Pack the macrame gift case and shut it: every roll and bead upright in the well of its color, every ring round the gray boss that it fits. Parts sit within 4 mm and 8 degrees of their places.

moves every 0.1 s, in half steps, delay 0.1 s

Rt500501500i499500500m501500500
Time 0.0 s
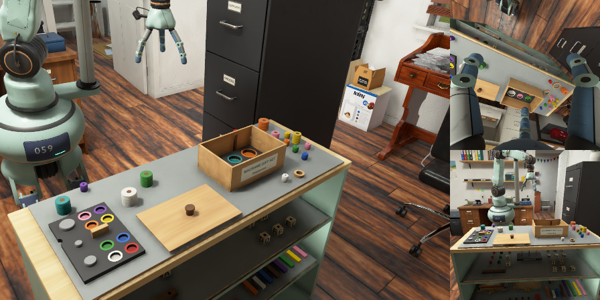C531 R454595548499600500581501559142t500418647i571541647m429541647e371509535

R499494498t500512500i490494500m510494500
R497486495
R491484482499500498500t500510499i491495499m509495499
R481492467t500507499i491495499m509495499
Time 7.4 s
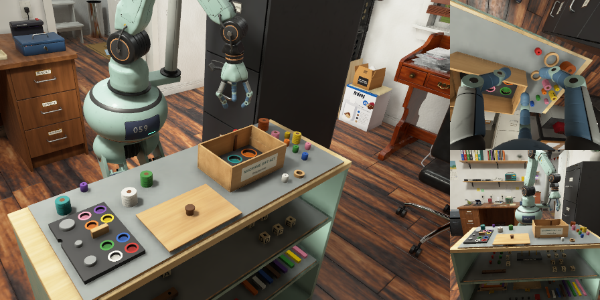C531 R519635556506600505587492549055t500464647i531518647m469518647e455515569

R572532563514508503500
R572534563514508503500
R572534563514510503500
R569536558513510501500
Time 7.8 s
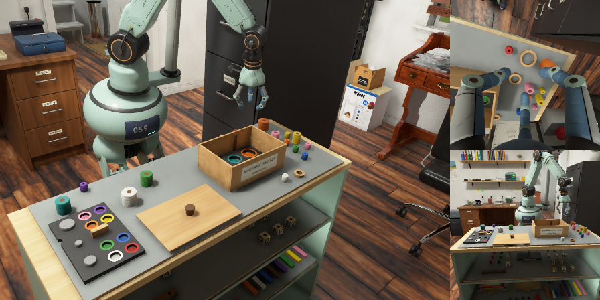C531 R535643570504599515590490542055t500464647i531518647m469518647e470523570

R562540555512508500500
R550542544509506499500
R536540529507504500500
R519530514
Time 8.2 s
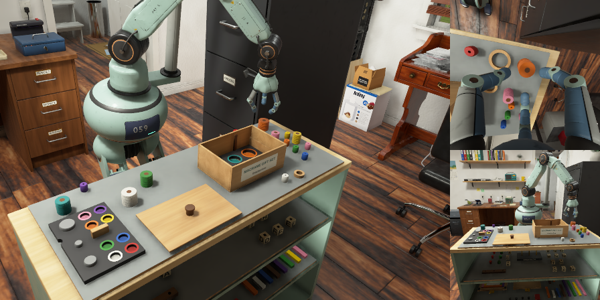C531 R547651581503598521593489536055t500464647i531518647m469518647e482532572

R506522506502502499500
R501512502
hold
hold
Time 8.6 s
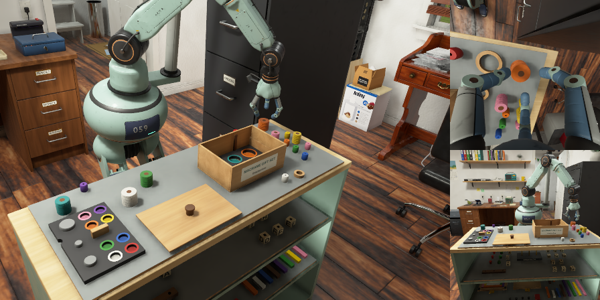C531 R549655583504597523593488535055t500464647i531518647m469518647e484534572

hold
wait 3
R499510498
R497522499
R497534499
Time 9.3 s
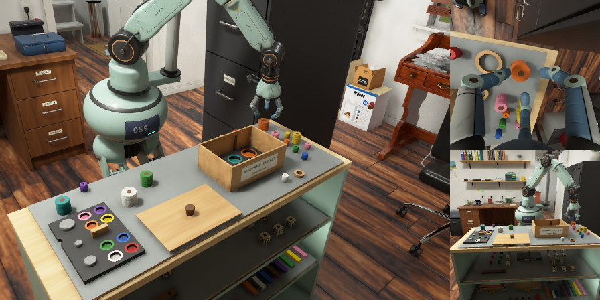C531 R549657582504597523593488535055t500464647i531518647m469518647e484535572

R497544499
R498538501
R498528501t500505500i495497500m505497500
R500514500
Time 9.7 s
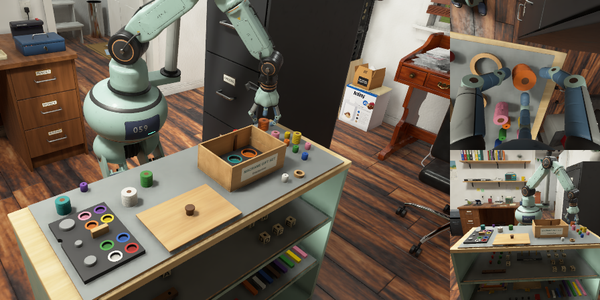C531 R548664582503597523593489535055t500464647i531518647m469518647e487538571

R500506500t500505500i495497500m505497500
R500502500t500505500i495497500m505497500
Rt500505500i495497500m505497500
Rt500501500i498499500m505497500
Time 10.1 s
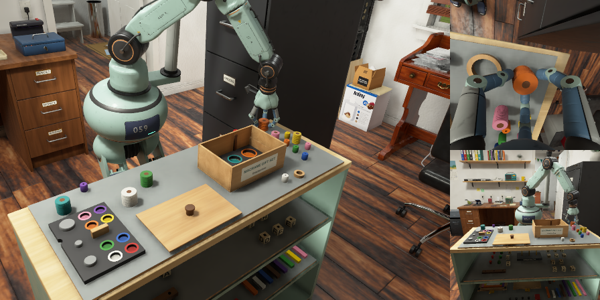C531 R548666582504597523593488535042t500471647i525515647m475514647e488539571

Rt500503499i495497498m505497498
Rt500507497i490494496m509495496
Rt500508497
hold
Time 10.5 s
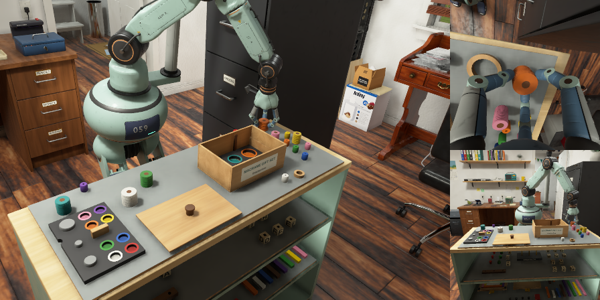C531 R548666582504597523593488535040t500472646i524514647m476514647e488539571

hold
R500488500
R501474497m508495496
R496456491
R493440478
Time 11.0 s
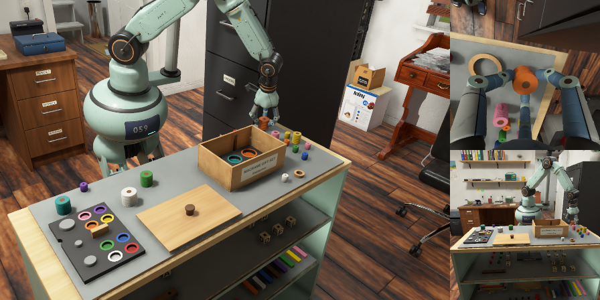C531 R548663582504597523593488535040t500472646i524514647m476514646e486536571

R487432458i490494496m509494497
R480432439501498502500t500509497i488494495m511493496
R475438425i487493494m512492495
R474448419500498500500t500510497i488493495
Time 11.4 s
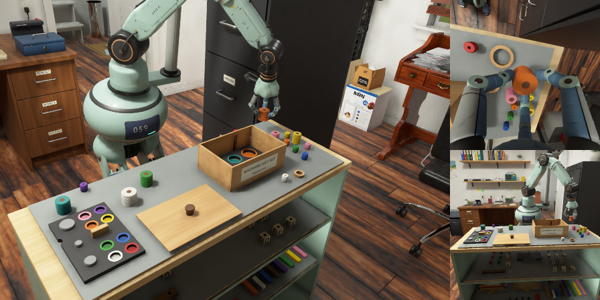C531 R545650574504597523593488535039t500472646i524514646m476514646e479530568

R473456415
R472462413m513493495
R472470409498498501500
R472478406
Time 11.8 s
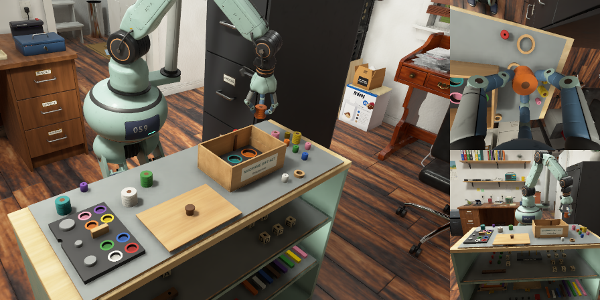C531 R539639553504597523592488536039t500472647i523514646m476513646e470526560

R472492409
R473508415500498500500
R477530431
R485548448
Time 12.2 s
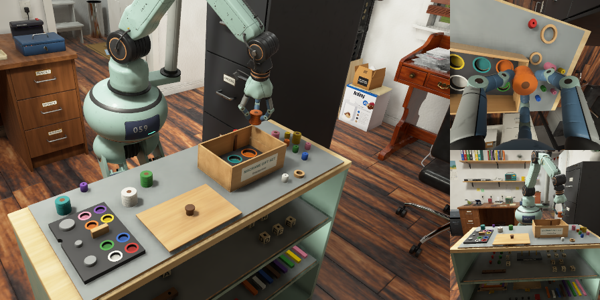C531 R533638534503597524592488538039t500472647i523514646m476513646e468528553

R491554468498500501500
R495552484
R498540494
R499526498
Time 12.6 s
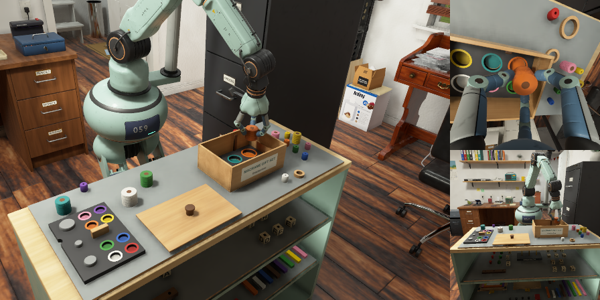C531 R531650528503597524592488538039t500472647i523514646m476513646e472533548

R500512500
hold
hold
Rt500510496i490493496
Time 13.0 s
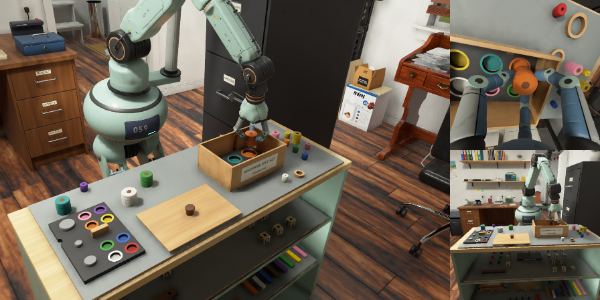C531 R531652528503597523592488538039t500472647i523514646m476513646e473534548

hold
hold
hold
R500508500
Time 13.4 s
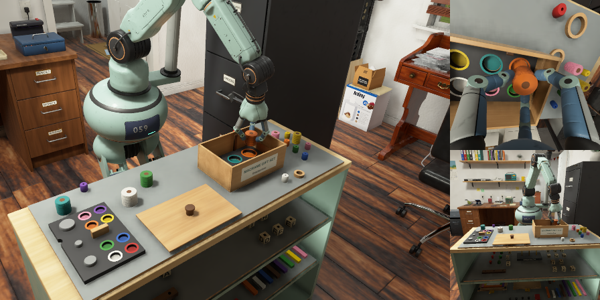C531 R531652528503597523592488538039t500472646i524513646m476513646e473534548

R501520502498500501500
R500536504494500502500
R500542504492500503500
R499538503
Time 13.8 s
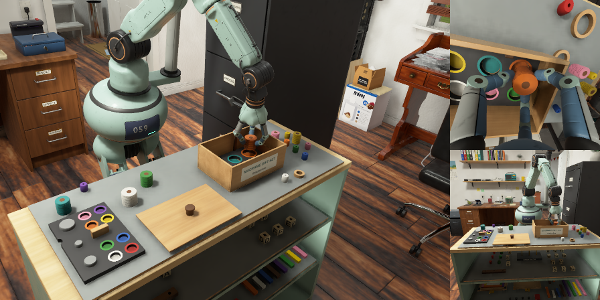C531 R531659528502598520592491538039t500472646i524513646m476513646e475537548

R501530502
R500524500
R500518500t500508498i492495497m509494497
R500512500t500503499i497498499m503498499
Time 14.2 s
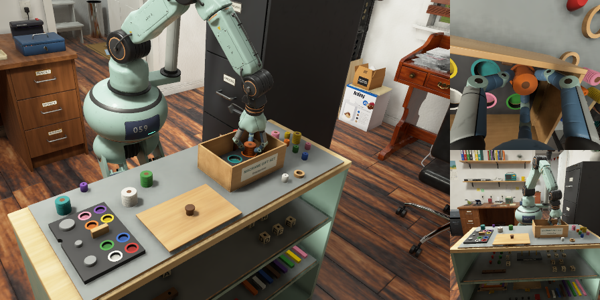C531 R531664528501598520592491538039t500472646i524513646m476513646e477539547

R502506499t500499500i501500500m499501500
Rt500497500i503502500m497502500
Rt500496500i503502500m497502500
hold
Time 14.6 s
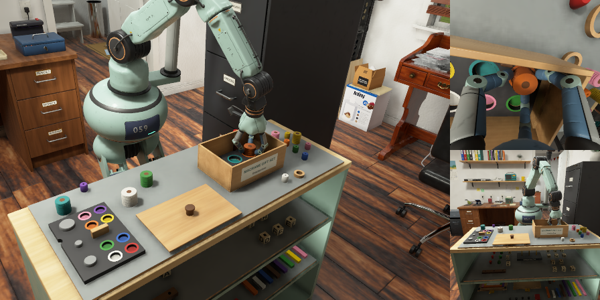C531 R531665528501598519592491538045t500469647i526515646m474515647e478540546

Ri502501500m497501500
R500498500i502501500m498501500
R500488500
R498476501i501501500
R500456500497500499500
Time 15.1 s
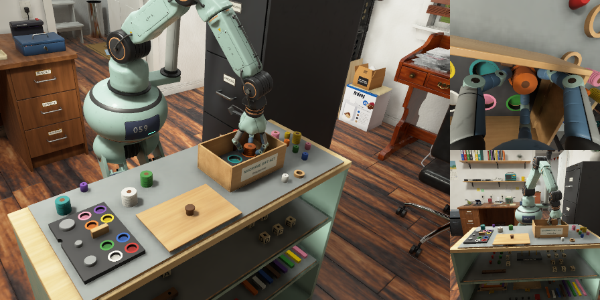C531 R531663528501598519592491538050t500467647i529516646m471516647e477539547

R502440503496500500500t500504500i497499500m503498500
R511428510493502504500t500503499i496498499m505497499
R525424517490502507500t500503500i497498500m503499500
R542438528489504505500t500503499i496498499m504498499
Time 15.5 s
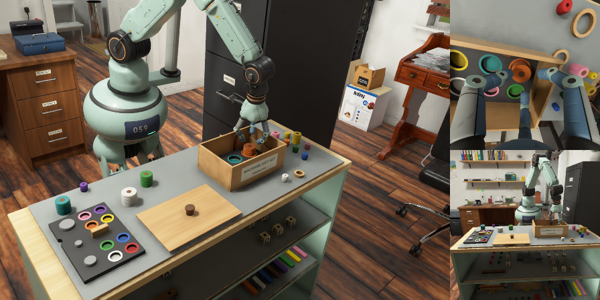C531 R532652529501599516592493538046t500469646i527516646m473515647e473533551

R556458538487504506500t500499500i501500500m500501500
R570478545485504507500t500500501i500500501m499500500
R580494553485504507500
R584510555485504507500
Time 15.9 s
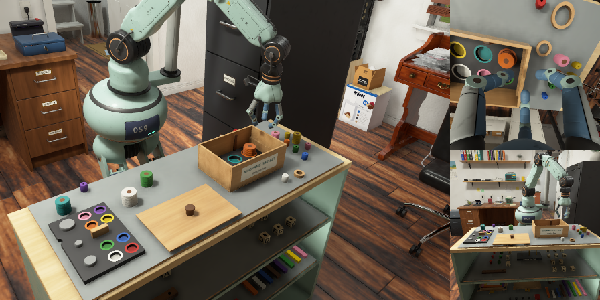C531 R545642538496600505594502535043t500470647i526515646m475514646e480534560

R584520555484504508500
R583526554484506508500
R581526555484506505500
R576530551484504505500
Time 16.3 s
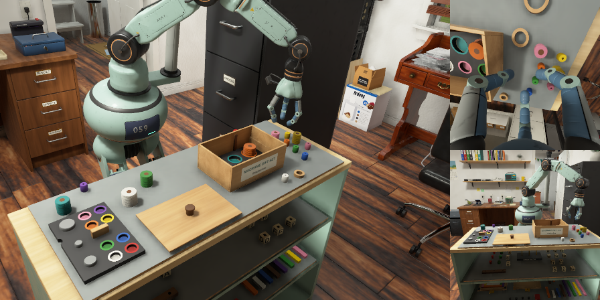C531 R563646549489599493594513531043t500471647i525515647m474514646e494548568

R568534546487504506500
R553538535491502504500
R537538524492502503500
R520530513
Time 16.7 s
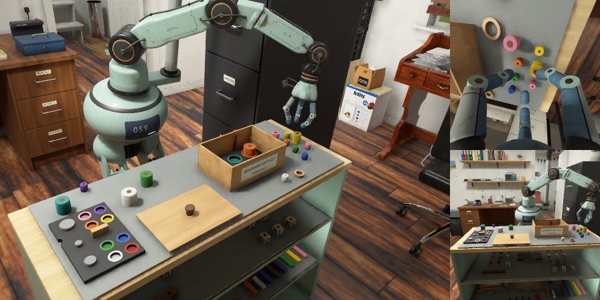C531 R576653558485598485594519527043t500471647i525515647m474514646e505565575

R509520506497500499500
R503510501
R500504500500500500500
hold
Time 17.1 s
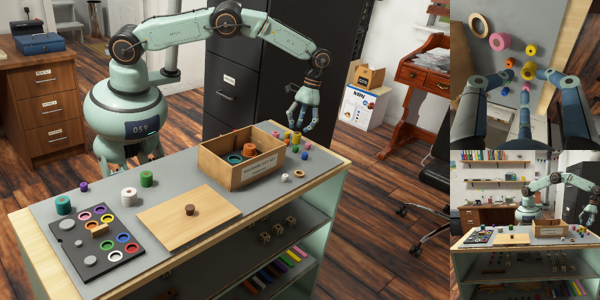C531 R578657559484597483594520526043t500471647i525515647m474514646e506568576

hold
hold
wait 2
R502508499
R500516500
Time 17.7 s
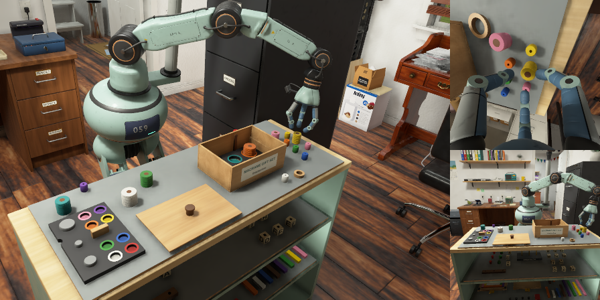C531 R578658559484597483594520526043t500471647i525515647m474514646e506569576

R500526500
R500532500
R500530500
R501520502t500506500i495497500m504498501
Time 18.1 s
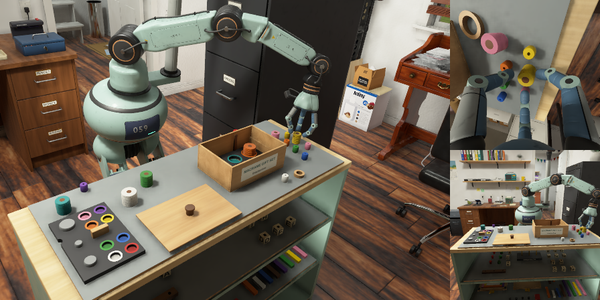C531 R578664559484597483594520526043t500471647i525515647m474514646e507572576

R501512502
R500506500t500506499i495497499m504498500
Rt500506500i495497500m505497500
Rt500506500i495497500m505497500
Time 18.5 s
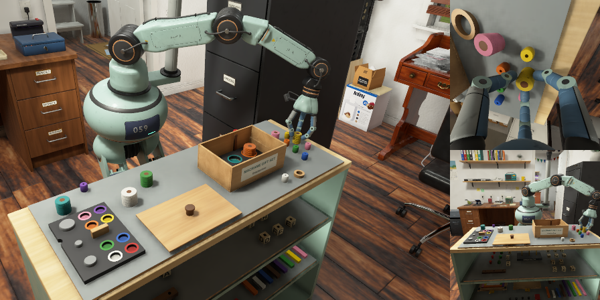C531 R578666559484597483594520526031t500477647i520512647m479512647e507573576

R500500500t500501500i499500500m505497500
Rt500503498i496498498m504498498
Rt500507496i491495495m509495495
Rt500508496i490494495m509495495
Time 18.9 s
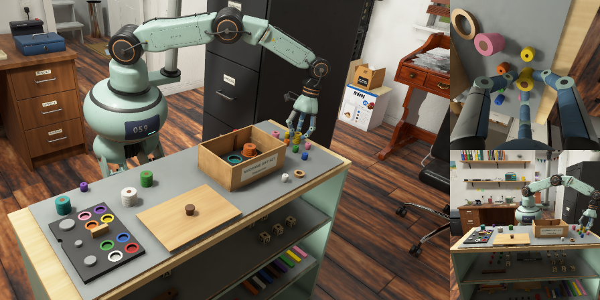C531 R578666559484597483594520526028t500479647i519511647m480511647e507573576

hold
hold
R500488500t500507498
R497472499
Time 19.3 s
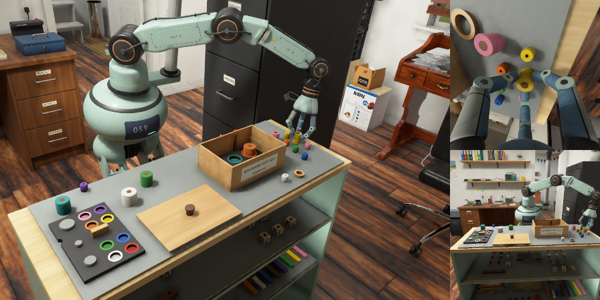C531 R578665559484597483594520526028t500479646i519511646m480511647e507573576

R491450494500502500500
R481434486
R463426472500504500500
R443426460500504500500
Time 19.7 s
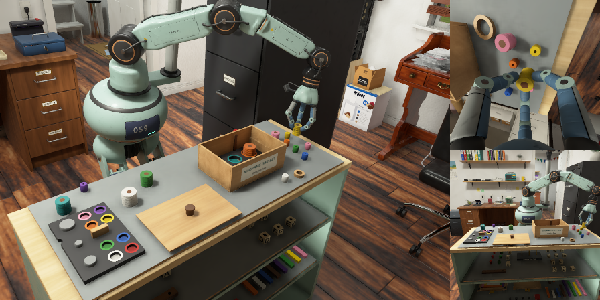C531 R574652556484597483595520525028t500479647i519511646m481511647e502561574

R430438450500504500500
R423452443501506502500i490494495m510494495
R419462441499506503500t500509496i488493495m511493495
R418470439498506501500t500510496i487493494m512492494
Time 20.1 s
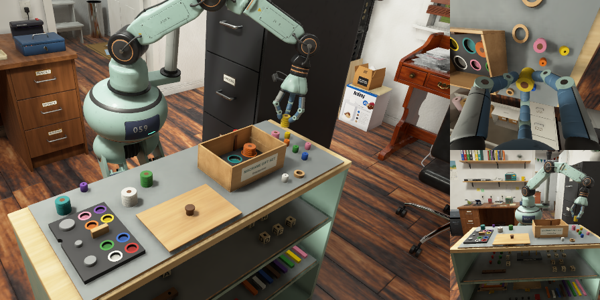C531 R558641544483597484596520521027t500479647i519511646m481511646e490542568

R415476438500506500500
R415482438501506502500
R416486437499506503500
R416490437499506503500
